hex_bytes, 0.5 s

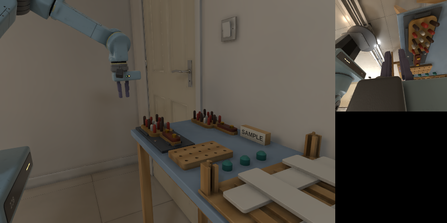R -182 117 821, 1 100 0, 91 -1 42, 15. Base. Camera 278, -1 23 97, 100 4 0

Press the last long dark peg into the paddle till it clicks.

7FF7EE804800800800C95800800800
